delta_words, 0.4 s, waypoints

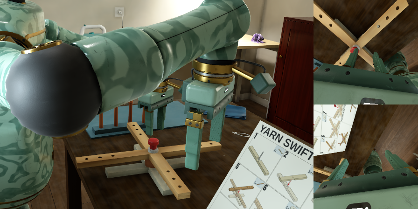R 97 267 541, 0 100 0, -45 -1 -89, 110. L 17 417 952, 2 100 0, -59 1 -80, 44. Base. Camera 585, 2 34 94, 100 -5 0

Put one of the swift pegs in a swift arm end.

R right 0 tipaway 0 L left 61 up 4 away 134 ccw 18 B500500500
